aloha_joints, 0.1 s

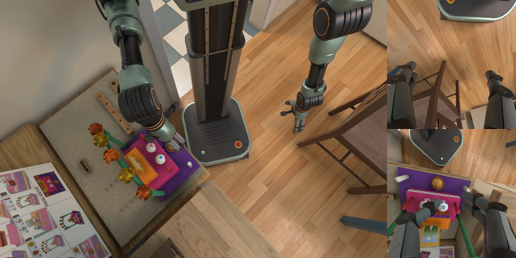R joints -41 3 133 7 -84 -42, 230 -225 967, 13 9 -99, 70 69 16, 40, tips 0 -29 146, 12 28 146, -12 28 146. L joints -6 6 28 -2 -24 2, 144 334 624, -3 12 -99, -100 1 4, 126, tips 0 75 145, 12 -74 147, -12 -74 147. Torso joints 930. Base. Camera 408 -146 1592, -31 0 -95, 21 98 -7
[-0.113, 0.110, 0.489, -0.035, -0.411, 0.032, 1.00, 0.000, 0.075, 0.145, 0.012, -0.074, 0.147, -0.012, -0.074, 0.147, -0.715, 0.059, 2.317, 0.127, -1.464, -0.739, 0.32, 0.000, -0.029, 0.146, 0.012, 0.028, 0.146, -0.012, 0.028, 0.146, 0.930, 0.000, 0.000, 0.000]

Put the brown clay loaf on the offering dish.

[-0.114, 0.110, 0.489, -0.034, -0.411, 0.031, 1.00, 0.000, 0.075, 0.145, 0.012, -0.074, 0.147, -0.012, -0.074, 0.147, -0.724, 0.101, 2.442, 0.200, -1.502, -0.692, 0.32, 0.000, -0.029, 0.146, 0.012, 0.028, 0.146, -0.012, 0.028, 0.146, 0.930, 0.000, 0.000, 0.000]
